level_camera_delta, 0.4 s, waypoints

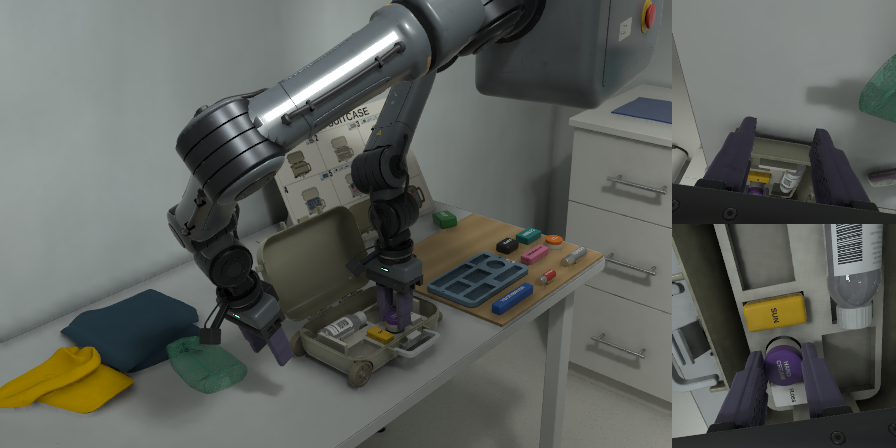R 80 822 1389, 0 100 0, -73 0 69, 32. L -131 759 1194, 26 93 27, -72 0 69, 49. Base. Camera 877, -1 41 91, 100 4 0

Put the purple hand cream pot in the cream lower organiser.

R500510500500500501515 L499500500 B500500500
